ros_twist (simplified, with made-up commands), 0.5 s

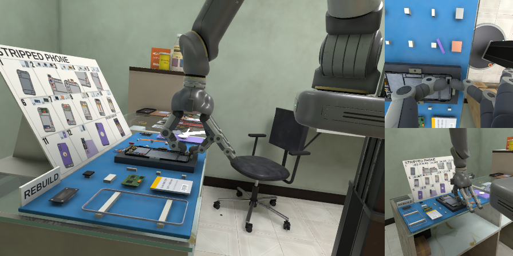R 418 155 37, 0 0 -100, -96 -26 0, 5, tips 0 -16 158, 30 120 161, 0 13 160, -30 122 159. Base. Camera 192 749 240, 34 -92 -21, -93 -37 10

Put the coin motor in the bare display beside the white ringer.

twist: {linear: {x: 0.000, y: 0.000, z: 0.000}, angular: {x: 0.00, y: 0.00, z: 0.00}}
gripper: {position: 0.011}
thumb: {thumb_x: 0.000, thumb_y: -0.004, thumb_z: 0.000}
index: {index_x: 0.000, index_y: 0.004, index_z: -0.007}
middle: {middle_x: 0.000, middle_y: 0.004, middle_z: 0.000}
ring: {ring_x: 0.000, ring_y: 0.005, ring_z: -0.005}
cmd_vel: {linear: {x: 0.000, y: 0.000}, angular: {z: 0.000}}
